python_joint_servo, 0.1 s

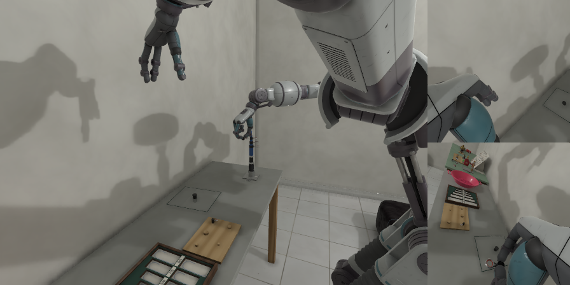R joints 102 58 -86 115 96 -51 -16, 625 -117 302, -1 5 -100, 35 94 5, 1, tips 25 42 132, 27 72 135, 9 56 79. L joints 31 110 17 119 101 -72 34, 543 425 638, 0 0 -100, -100 0 0, 119, tips 21 14 152, 30 -130 154, 6 -130 154. Torso joints 497. Camera -7 860 622, 63 -73 -28, -77 -64 -5
right.servo_j([1.786, 1.004, -1.493, 2.004, 1.684, -0.894, -0.278])
right.gripper.move(0.001)
right.move_thumb(0.025, 0.042, 0.132)
right.move_index(0.027, 0.072, 0.135)
right.move_middle(0.009, 0.056, 0.079)
left.servo_j([0.546, 1.925, 0.291, 2.071, 1.766, -1.251, 0.602])
left.gripper.move(0.119)
left.move_thumb(0.021, 0.014, 0.152)
left.move_index(0.030, -0.130, 0.154)
left.move_middle(0.006, -0.130, 0.154)
torso.move(0.497)

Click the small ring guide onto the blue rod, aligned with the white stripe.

right.servo_j([1.797, 1.033, -1.457, 1.903, 1.861, -0.994, -0.536])
right.gripper.move(0.000)
right.move_thumb(0.025, 0.048, 0.130)
right.move_index(0.028, 0.064, 0.132)
left.servo_j([0.542, 1.927, 0.290, 2.071, 1.765, -1.249, 0.602])
